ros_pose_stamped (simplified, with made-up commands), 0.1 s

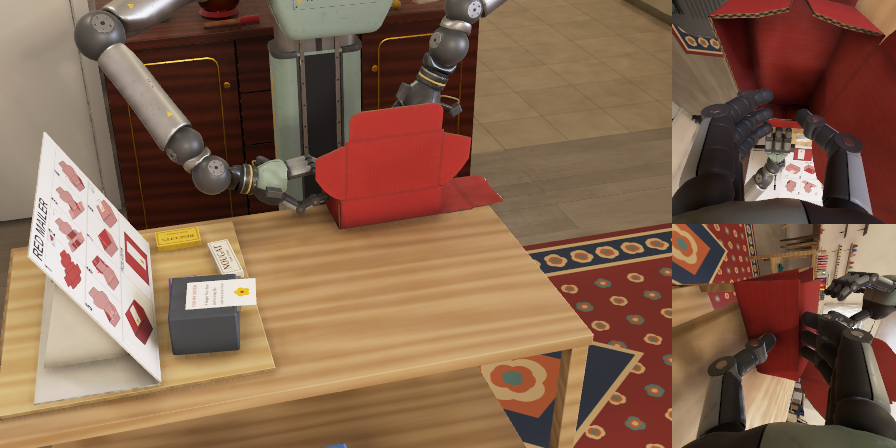R 474 -121 57, -1 96 -28, -2 28 96, 28, tips 0 -19 144, 23 28 147, 0 27 147, -23 27 147. L 473 37 125, 1 -45 -89, 100 2 0, 26, tips 0 23 145, 23 -21 147, 0 -21 146, -23 -21 147. Base. Camera 2059 -471 934, -84 20 -51, 24 97 -2
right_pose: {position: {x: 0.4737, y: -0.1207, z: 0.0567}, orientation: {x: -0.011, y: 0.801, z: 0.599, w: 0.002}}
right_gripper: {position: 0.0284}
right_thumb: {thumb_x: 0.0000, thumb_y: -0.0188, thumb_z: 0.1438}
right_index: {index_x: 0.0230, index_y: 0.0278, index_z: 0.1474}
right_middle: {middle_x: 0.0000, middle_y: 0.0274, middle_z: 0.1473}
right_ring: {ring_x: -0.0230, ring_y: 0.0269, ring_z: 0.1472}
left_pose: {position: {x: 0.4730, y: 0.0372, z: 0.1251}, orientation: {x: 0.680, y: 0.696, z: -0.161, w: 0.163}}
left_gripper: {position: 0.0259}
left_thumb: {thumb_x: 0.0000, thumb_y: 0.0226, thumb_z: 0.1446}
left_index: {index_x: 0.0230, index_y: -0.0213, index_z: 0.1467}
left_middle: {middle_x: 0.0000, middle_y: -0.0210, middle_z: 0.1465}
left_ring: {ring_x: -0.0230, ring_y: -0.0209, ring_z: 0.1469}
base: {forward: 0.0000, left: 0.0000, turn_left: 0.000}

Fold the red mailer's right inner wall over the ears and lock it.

right_pose: {position: {x: 0.4730, y: -0.1210, z: 0.0512}, orientation: {x: -0.010, y: 0.804, z: 0.594, w: 0.002}}
right_gripper: {position: 0.0132}
right_thumb: {thumb_x: 0.0000, thumb_y: -0.0183, thumb_z: 0.1436}
right_index: {index_x: 0.0230, index_y: 0.0198, index_z: 0.1459}
right_middle: {middle_x: 0.0000, middle_y: 0.0205, middle_z: 0.1460}
right_ring: {ring_x: -0.0230, ring_y: 0.0200, ring_z: 0.1457}
left_pose: {position: {x: 0.4817, y: 0.0071, z: 0.1254}, orientation: {x: 0.686, y: 0.702, z: -0.137, w: 0.137}}
left_gripper: {position: 0.0269}
left_thumb: {thumb_x: 0.0000, thumb_y: 0.0237, thumb_z: 0.1452}
left_index: {index_x: 0.0230, index_y: -0.0218, index_z: 0.1471}
left_middle: {middle_x: 0.0000, middle_y: -0.0215, middle_z: 0.1466}
left_ring: {ring_x: -0.0230, ring_y: -0.0211, ring_z: 0.1472}
